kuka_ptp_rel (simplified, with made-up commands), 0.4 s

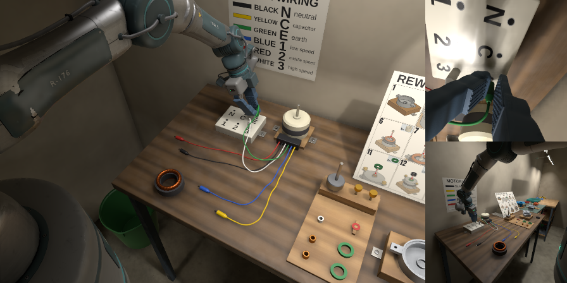R joints -10 82 48 -26 49 108, 772 49 877, 12 -31 -94, 98 17 7, 9. Torso joints 383. Camera 126 -402 1557, 48 50 -72, 65 -75 -8

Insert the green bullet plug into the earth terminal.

PTP_REL {A1 0.03, A2 1.21, A3 -1.16, A4 0.26, A5 -0.08, A6 -0.18}
GRIP(0.0)
